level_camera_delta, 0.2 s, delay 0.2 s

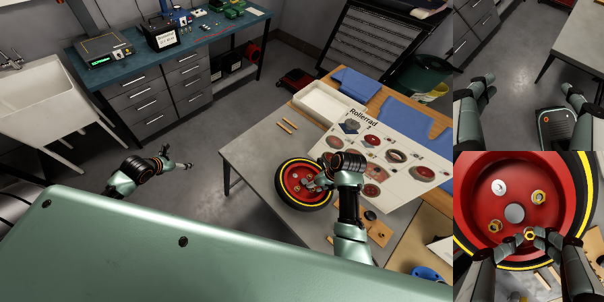R 377 699 233, 0 100 0, 98 0 17, 15, tips 0 -17 145, 12 15 146, -12 15 146. L -211 646 342, 25 79 56, 92 0 -40, 107, tips 0 63 145, 12 -61 147, -12 -62 147. Base. Camera 797, 0 86 51, 100 0 0

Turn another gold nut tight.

R501500498500398500501t500500500i500500500m500501501 L500500500500500500499t500500500i500500500m500500500 B500500500
